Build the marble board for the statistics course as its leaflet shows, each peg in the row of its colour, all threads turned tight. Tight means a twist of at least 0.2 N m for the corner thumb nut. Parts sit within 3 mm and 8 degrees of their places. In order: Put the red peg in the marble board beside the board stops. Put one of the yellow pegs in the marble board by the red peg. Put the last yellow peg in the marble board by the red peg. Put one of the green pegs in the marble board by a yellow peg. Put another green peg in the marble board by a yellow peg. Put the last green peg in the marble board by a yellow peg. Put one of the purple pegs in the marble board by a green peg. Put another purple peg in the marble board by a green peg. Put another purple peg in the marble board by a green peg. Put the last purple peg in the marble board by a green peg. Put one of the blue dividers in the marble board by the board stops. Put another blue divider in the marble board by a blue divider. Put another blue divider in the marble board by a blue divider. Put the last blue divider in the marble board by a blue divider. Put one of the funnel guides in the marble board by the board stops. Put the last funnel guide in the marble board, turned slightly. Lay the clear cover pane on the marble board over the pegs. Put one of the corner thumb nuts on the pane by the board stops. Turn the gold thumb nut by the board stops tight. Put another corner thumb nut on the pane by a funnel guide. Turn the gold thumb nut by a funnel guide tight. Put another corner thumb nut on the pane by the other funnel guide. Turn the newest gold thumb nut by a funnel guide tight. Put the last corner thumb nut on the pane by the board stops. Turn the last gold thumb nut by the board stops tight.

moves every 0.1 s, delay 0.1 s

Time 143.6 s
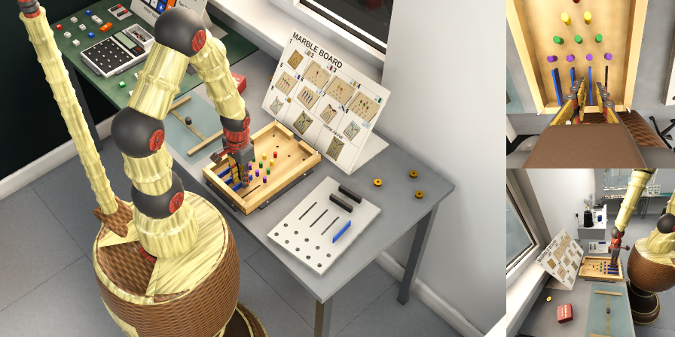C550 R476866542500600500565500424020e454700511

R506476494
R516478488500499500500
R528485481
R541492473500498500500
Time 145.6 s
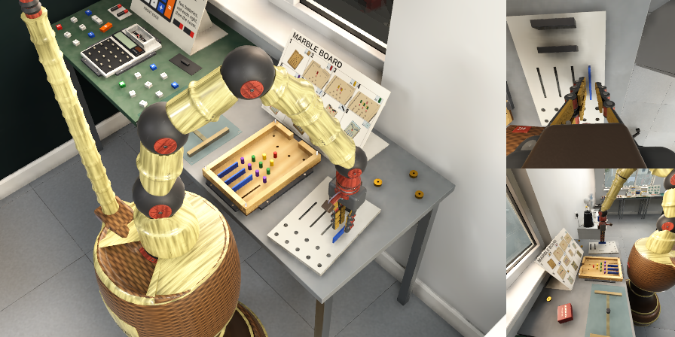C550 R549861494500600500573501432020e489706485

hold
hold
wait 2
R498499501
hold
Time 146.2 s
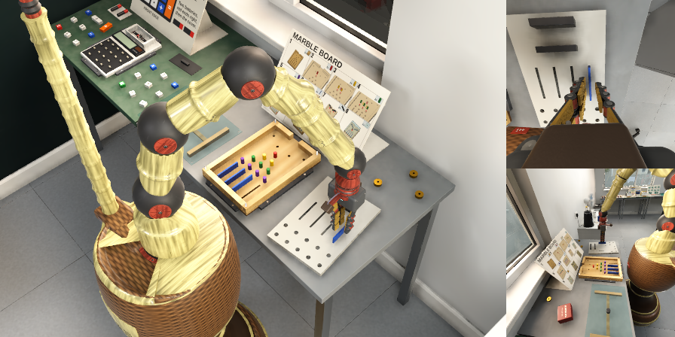C550 R549862494500600500573500432020e489707485

hold
hold
R499507500500500500480
R498514500
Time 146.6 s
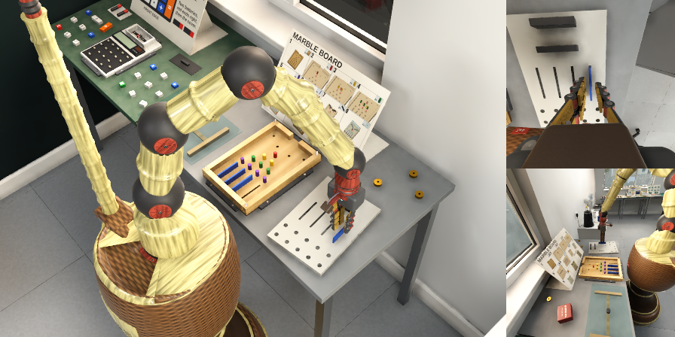C550 R549863494500600500573500432020e490707485

R498512500
hold
R498499500
R498498500
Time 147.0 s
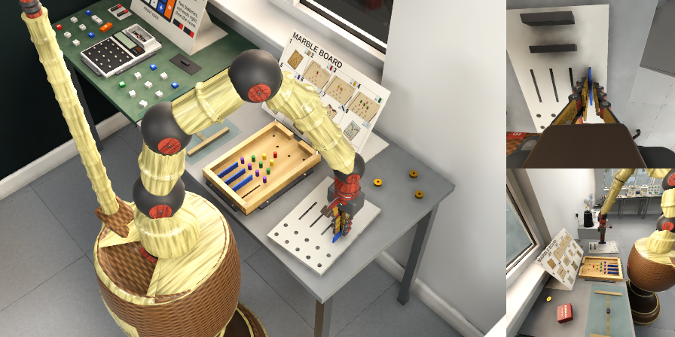C550 R549867495500600500573500432005e492709486

hold
hold
hold
hold
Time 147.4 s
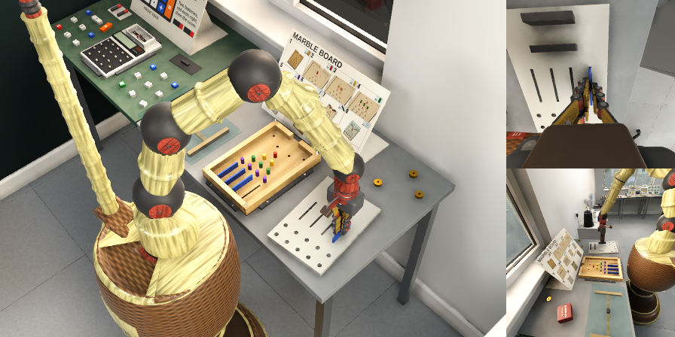C550 R548867495500600500573500432004e492709486

R499494500
R498488501
R496480502
R491476504
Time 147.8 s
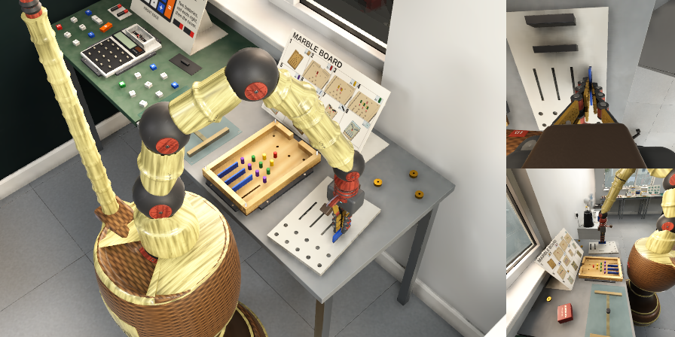C550 R548864495500600500573500432003e491708486

R482477511500501500500
R470484519
R459492525500502500500
R452497529500503501500
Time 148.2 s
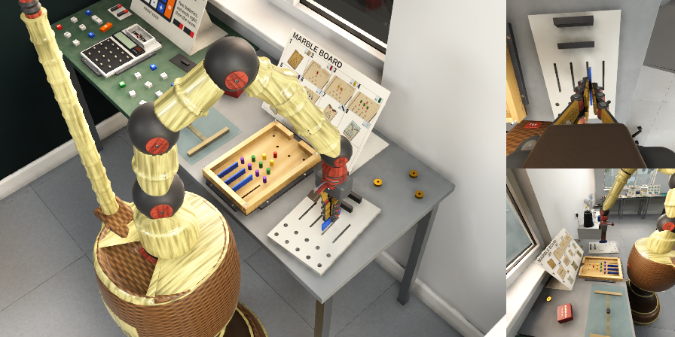C550 R539856501501600500572499431003e481701487

R450498531501503501500
R450499531501502501500
R450499530501502501500
R450499530501503501500
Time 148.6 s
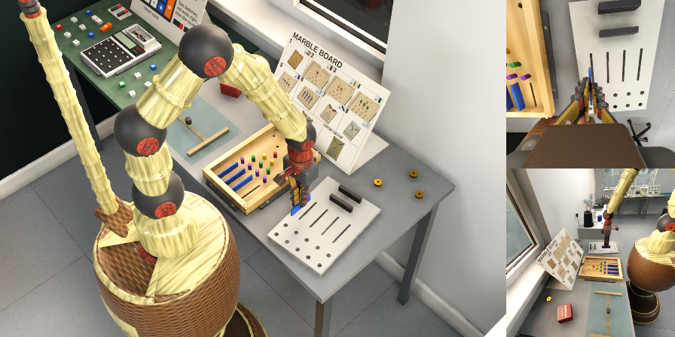C550 R517856514501600499569499428003e469697492

R450499531501503501500
R450499531502502501500
R452499529502502501500
R456499526501502502500e486497512
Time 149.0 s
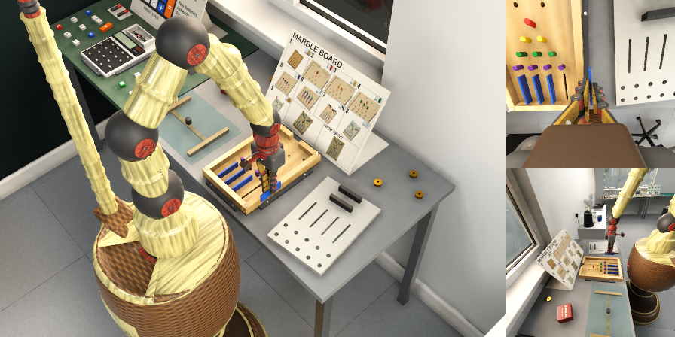C550 R496856527502600499567498425003e457695496

R466502521501502502500
R477506514
R489512506
R497515501
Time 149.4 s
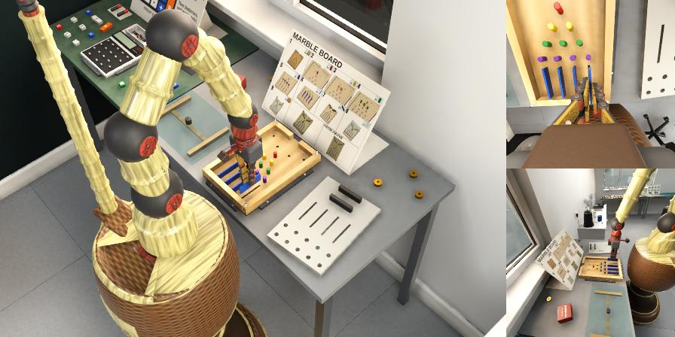C550 R482859536501600499565499424003e453695502

R500513499
R500508500
R499504499
R500501499
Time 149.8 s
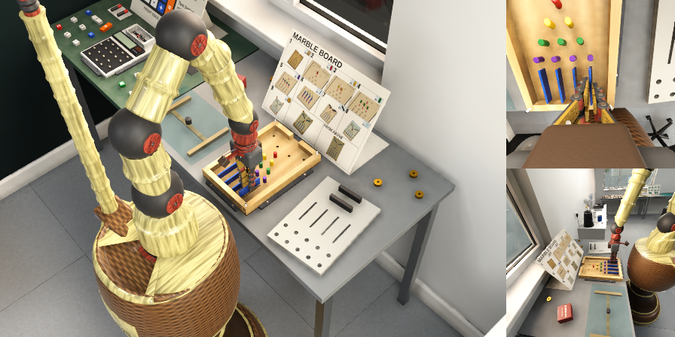C550 R482863536500600500565500424003e455697505

hold
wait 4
R501499498
hold
hold
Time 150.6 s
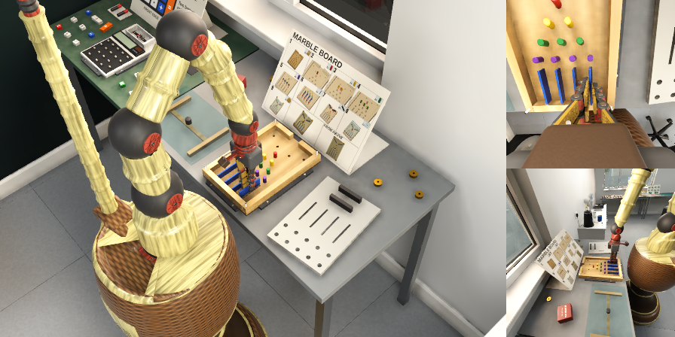C550 R482864536500600500565500424003e456698506

R500498498
hold
hold
R499499499
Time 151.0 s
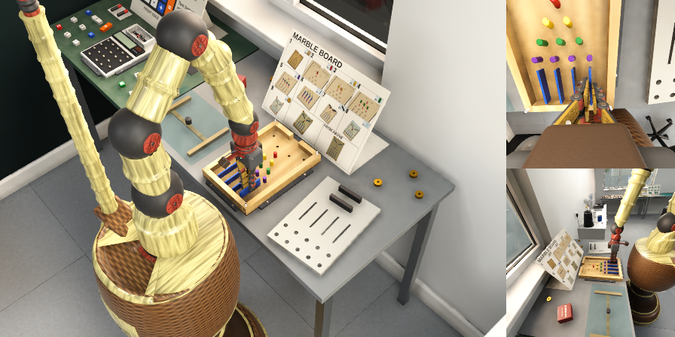C550 R482864536500600500565500424003e456698506

R498501498
R499503498
R500503498
R500504499
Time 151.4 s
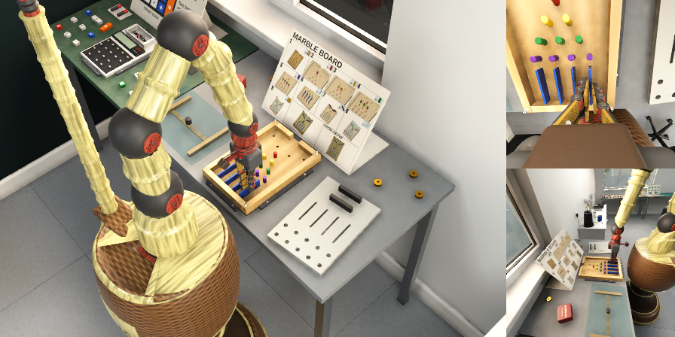C550 R482865535500600500565500424003e457699506

R499505499
R499505498
R500504498
hold
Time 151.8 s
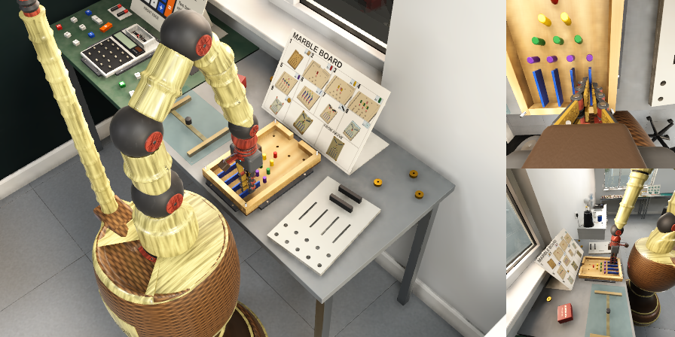C550 R482867535500600500565500424003e458700508

hold
R500502498500500500519
hold
R499501498
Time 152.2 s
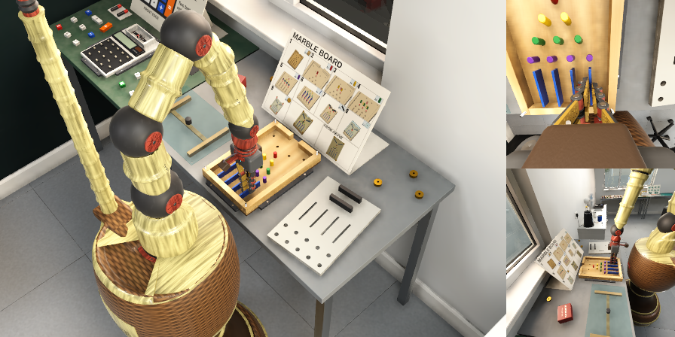C550 R482867535500600500565500424003e458700508

hold
R500500499
hold
hold
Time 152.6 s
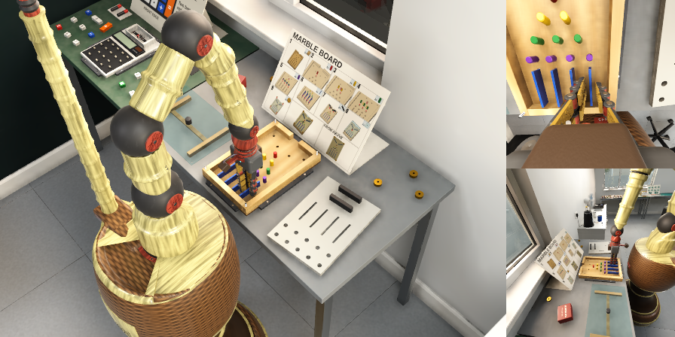C550 R482867535500600500565500424025e458700508

R500497499
R500493499
R500489499
R502482498500499500500
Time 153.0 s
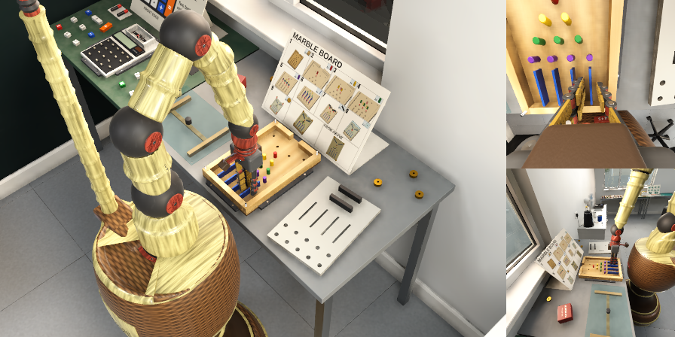C550 R482866535500600500565500424025e457699507

R507476498500496500500
R521478497500487500500
R535485495500478500500
R550493494500469500500
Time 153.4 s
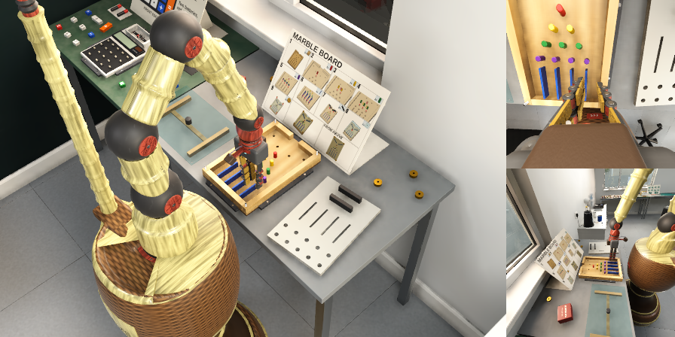C550 R488857535500600500575500433025e454695501

R561497493500462500500
R565499493499459499500
R565499492499458498500
R564499492500458498500
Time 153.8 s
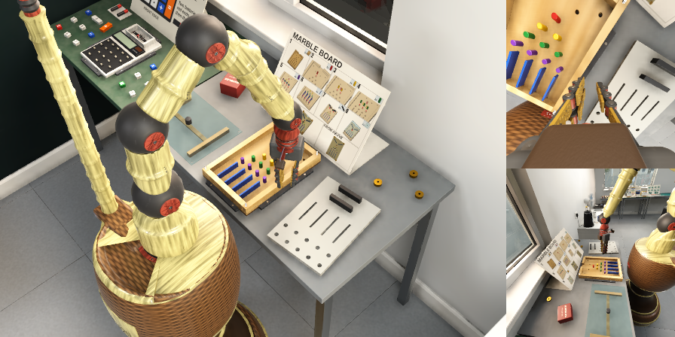C550 R518856532499600500600501492025e470699501

R564499492500459499500
R564499492499459498500
R563499493499460498500
R553501494500465498500
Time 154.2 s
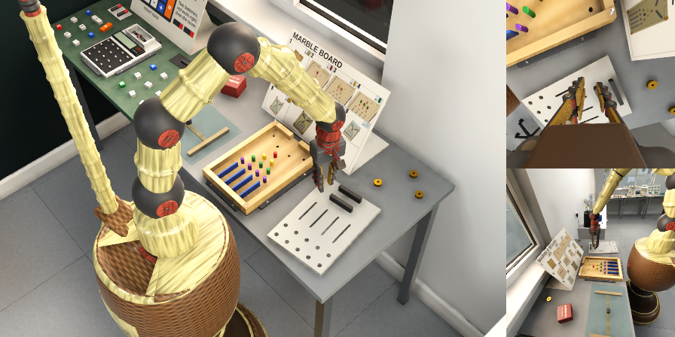C550 R542856529499600500590501545025e482704501

R542503495500473498500
R525507496500483498500
R511510498500492499500
R502510500
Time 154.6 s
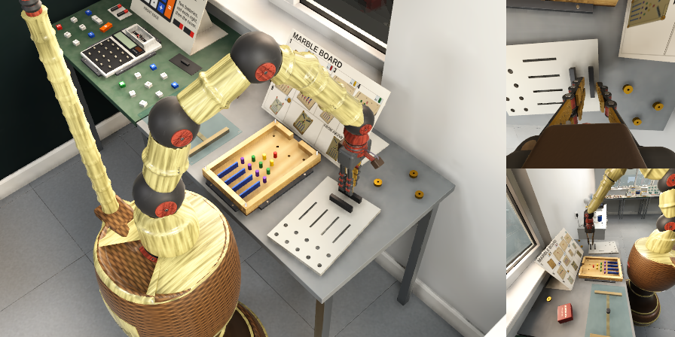C550 R558860528499600501568500573025e494711501

R500507501
hold
hold
hold
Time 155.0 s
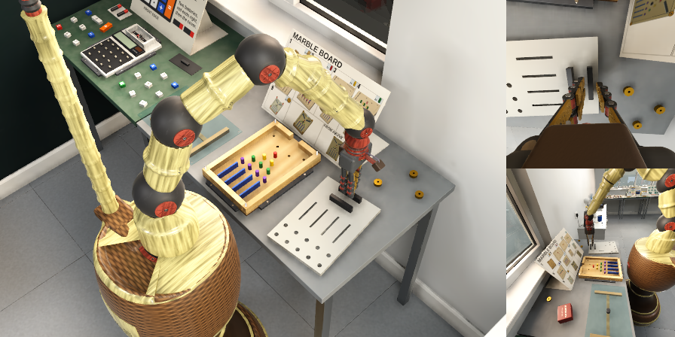C550 R558862528500600500568500573025e495713502

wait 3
R498499500
hold
R498498500
hold
hold
R499508500500499500475
R499515499
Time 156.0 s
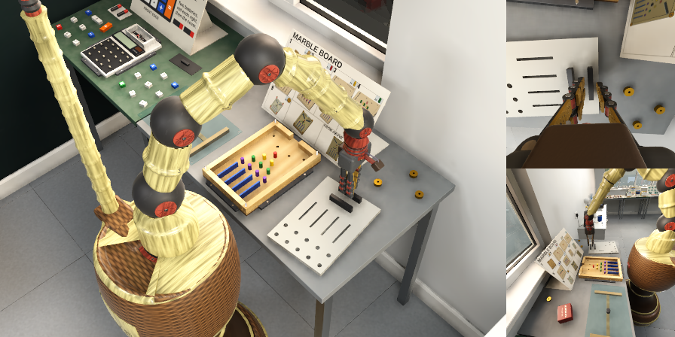C550 R558862528500600500568500573025e495713502

R499512499
R500503500500500499500
hold
hold
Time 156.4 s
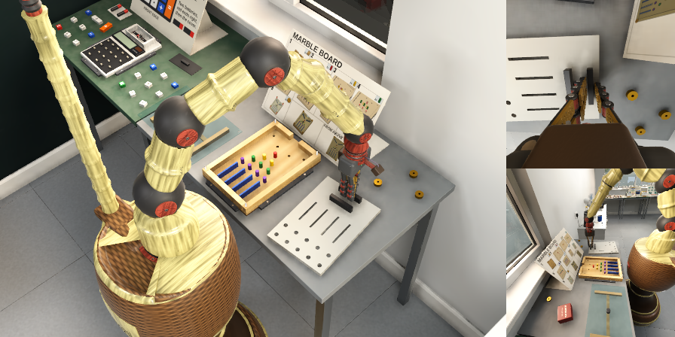C550 R558867528500600500568500574013e497715503

hold
hold
hold
hold
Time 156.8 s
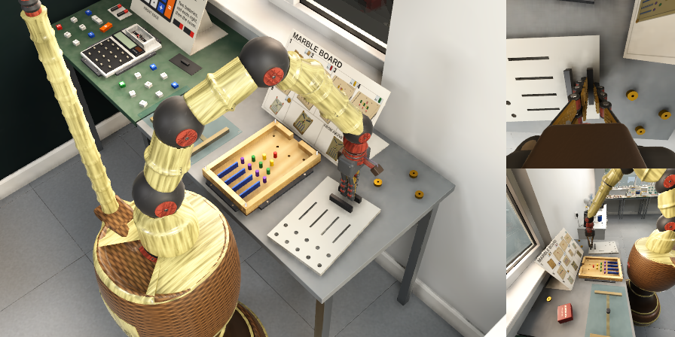C550 R558867528500600500568500574011e497715503

R499493499
R498486500
R496475503
R491469508500498500500
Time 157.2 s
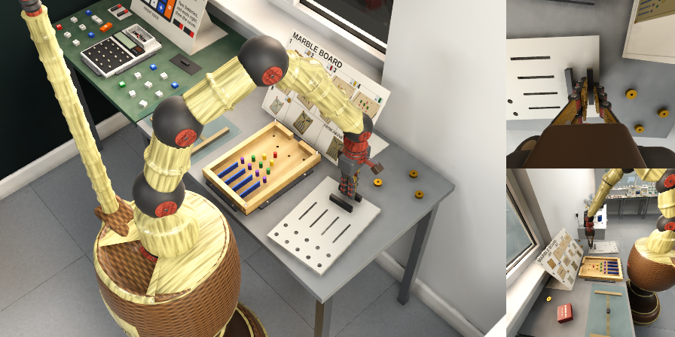C550 R558864528500600500568500573011e496714503

R481472518499495500500
R473480528499493500500
R465489536500491501500
R462495540501490501500
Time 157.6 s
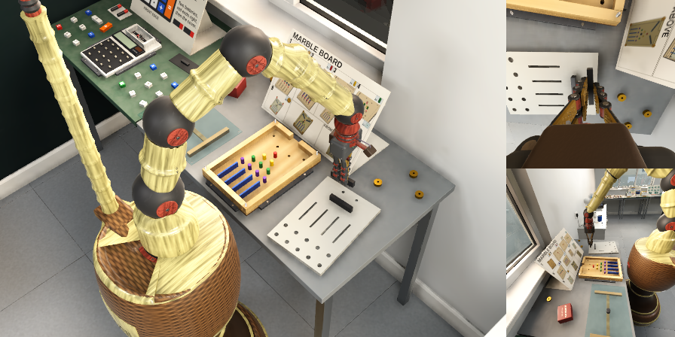C550 R549853537501600499562500579011e484706506

R460499541501489501500
R460499541501489501500
R460499540501489501500
R461500539501490501500
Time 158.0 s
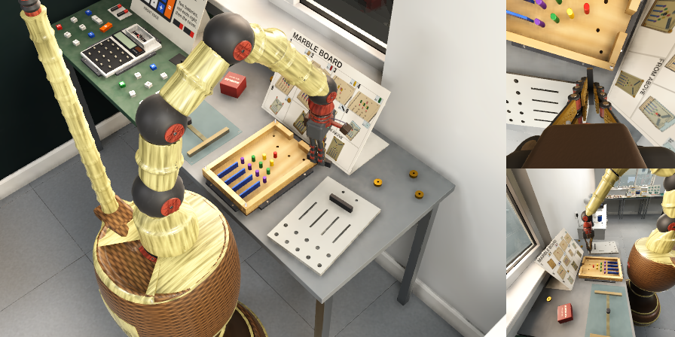C550 R534853553500600499550500587011e478705512

R468504532501492501500
R476510524501494500500
R487517513501496501500
R495521505
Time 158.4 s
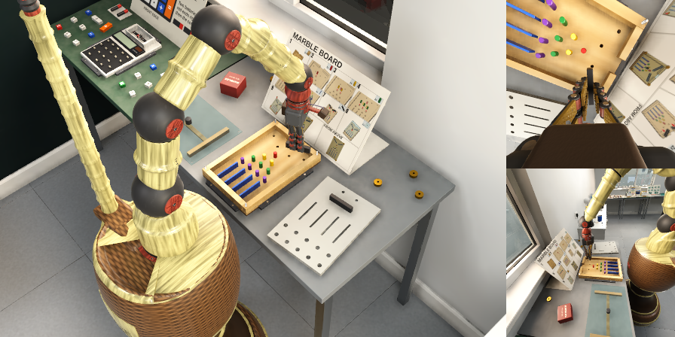C550 R520855568501600499539500592011e472706519

R499518500
R500512499
R500505498
hold
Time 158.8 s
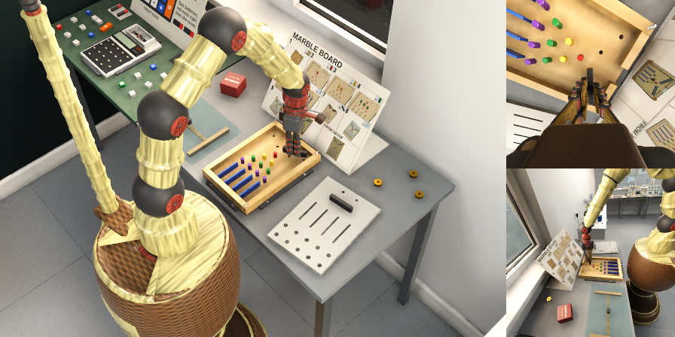C550 R519863569499600500537500593011e475710523

R500499499
hold
hold
hold
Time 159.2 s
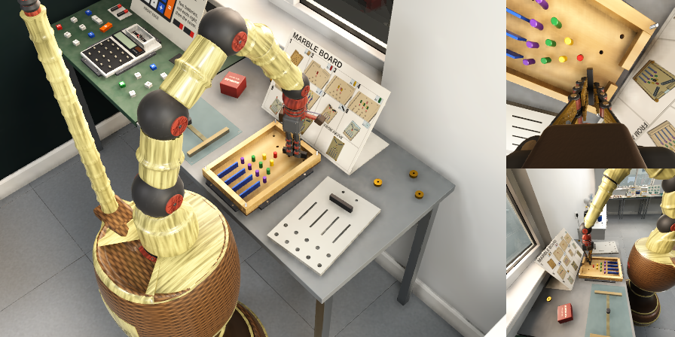C550 R519864569500600500537500593011e475710524

hold
hold
R500498498
R501498497
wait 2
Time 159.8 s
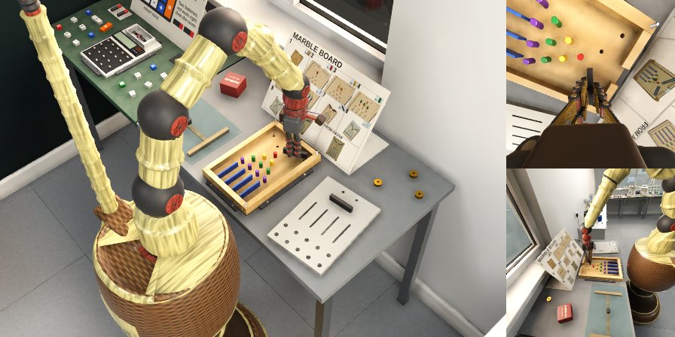C550 R519864569500600500537500593011e475710523

hold
R500499499
R502500497500500499500
R503501497
R502502497
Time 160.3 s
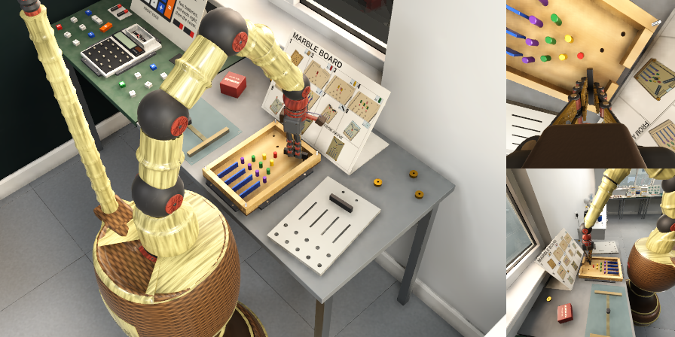C550 R520864568500600500537500593011e475711523

R500503498
R500504499
R500506499
R500507499
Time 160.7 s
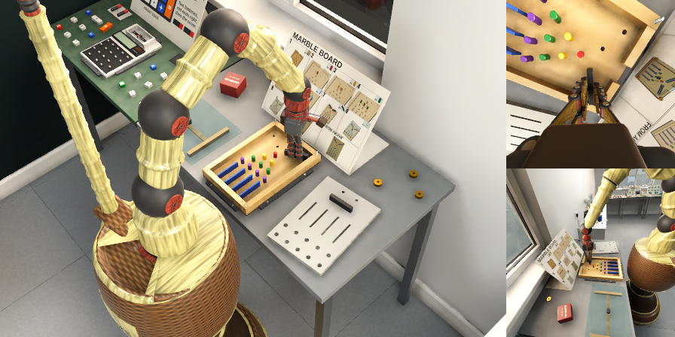C550 R520865568500600500537500593010e477712524

R499508499
hold
hold
R499501499
R499496499
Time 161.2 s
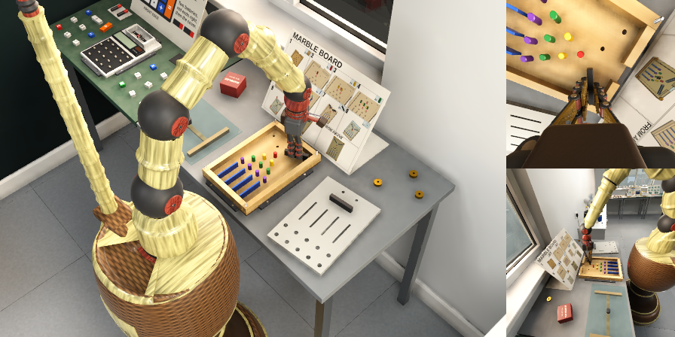C550 R520865568500600500537500593010e477712524

R499495499
R499495498
hold
hold
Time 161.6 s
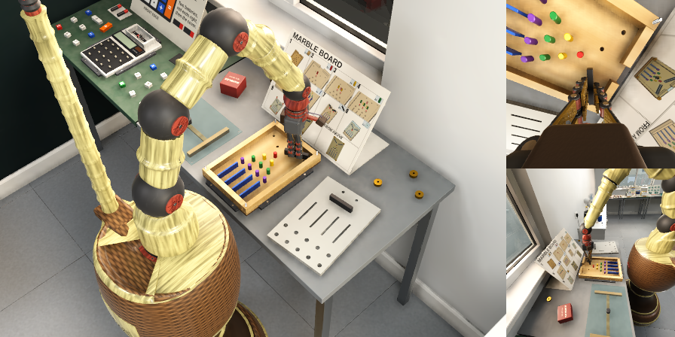C550 R520864568501600500537500593011e476711523

R500498499
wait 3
R500499500
hold
R500501500
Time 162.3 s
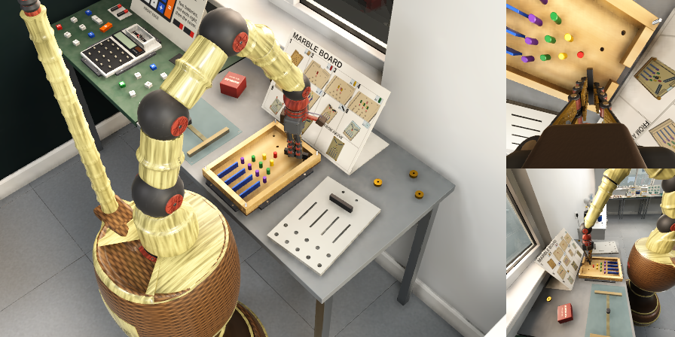C550 R520864568500600500537500593011e476711523

R500503499
R500504499
R500504499
R500504499
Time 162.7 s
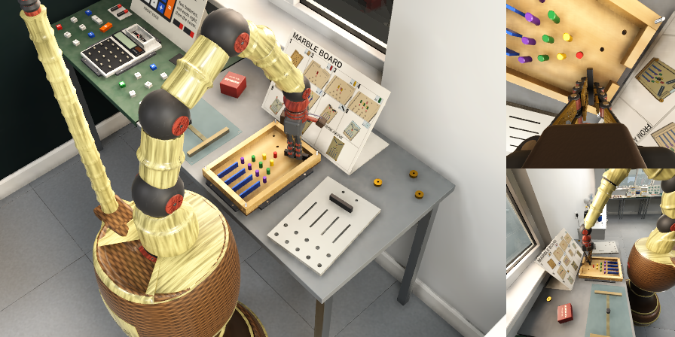C550 R520866569500600500537500593011e476712524

R500502499
hold
hold
R500500499500500500514
hold
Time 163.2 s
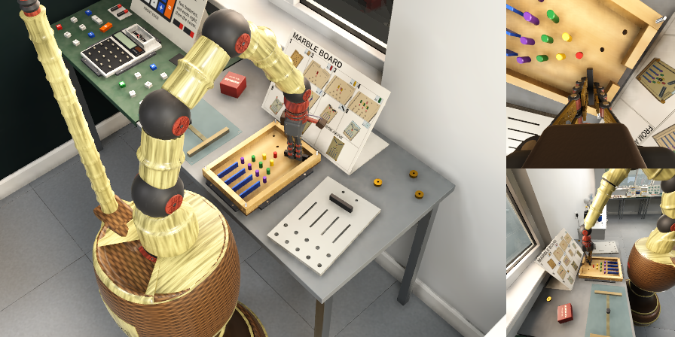C550 R520867569500600500537500593011e477712525

hold
hold
hold
R500497499
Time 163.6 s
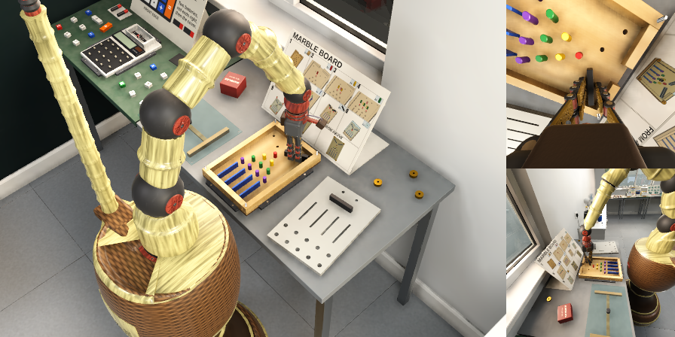C550 R520867569500600500537500593025e477713525

R500497499
R500496499
R500493499
R500489498
